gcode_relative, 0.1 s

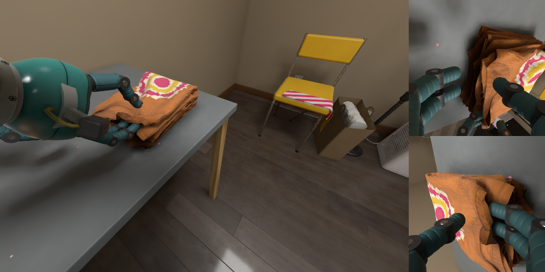R 406 140 890, 70 -26 -66, -57 36 -74, 26, tips 0 -22 146, 12 21 147, -12 21 146. L 400 280 894, 50 -38 -78, 77 -22 60, 36, tips 0 27 146, 12 -26 147, -12 -26 146. Base. Head 0 45. Camera 189 0 1046, 71 0 -71, 0 -100 0

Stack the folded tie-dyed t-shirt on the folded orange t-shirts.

T1 G91 G1 X-3.0 Y1.9 Z0.2 A0.0 B0.0 C0.0 S25.9
T2 G91 G1 X0.0 Y0.0 Z0.0 A0.0 B0.0 C0.0 S36.0
